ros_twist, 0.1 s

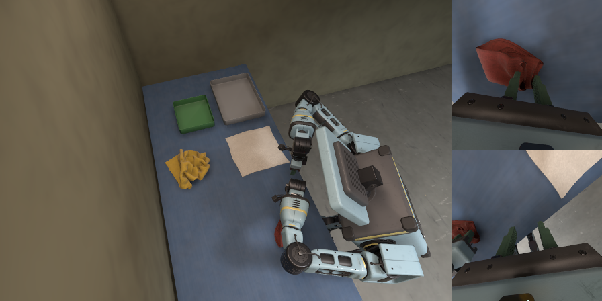R 347 -223 936, 1 0 -100, -24 -97 0, 44. L 378 -8 852, 4 27 -96, -18 -95 -27, 27. Base. Camera 621 495 2179, 5 -55 -83, -100 -3 -4

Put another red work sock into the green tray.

right_twist: {linear: {x: 0.000, y: 0.000, z: 0.000}, angular: {x: 0.00, y: 0.00, z: 0.00}}
right_gripper: {position: 0.044}
left_twist: {linear: {x: -0.008, y: -0.048, z: 0.014}, angular: {x: -0.04, y: 0.00, z: 0.00}}
left_gripper: {position: 0.037}
cmd_vel: {linear: {x: 0.000, y: 0.000}, angular: {z: 0.00}}
